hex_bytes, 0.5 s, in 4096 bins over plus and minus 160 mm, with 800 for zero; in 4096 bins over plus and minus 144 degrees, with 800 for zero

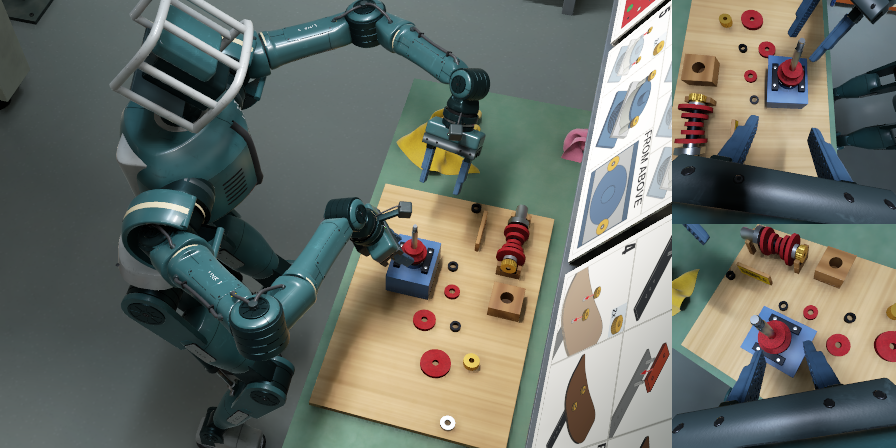R 66 1521 1058, 50 84 21, 38 0 -92, 48. L 152 1482 1195, -26 84 -48, -89 -1 46, 62. Base. Camera 2521, -3 80 59, 100 4 0

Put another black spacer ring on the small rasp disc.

982C8FA208067FC7FC97A8008008008008008006EC800800800
